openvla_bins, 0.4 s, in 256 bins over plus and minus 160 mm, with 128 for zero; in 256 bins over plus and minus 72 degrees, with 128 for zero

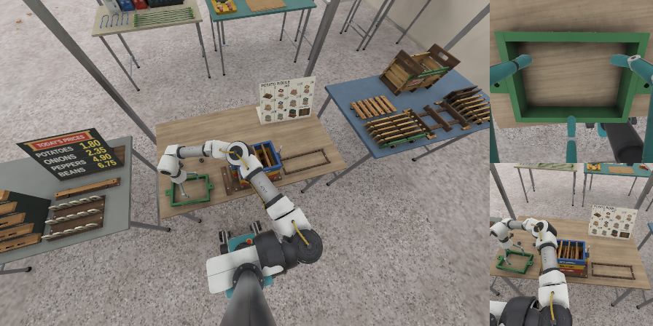R -357 140 1023, 0 43 90, 94 32 -16, 131, tips 0 -72 200, 62 36 200, -62 36 200. Base. Camera 1053, 0 -44 -90

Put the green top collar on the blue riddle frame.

130 135 147 127 128 129 191 128 128 128 128 128 128 128 128 128 128 128 128
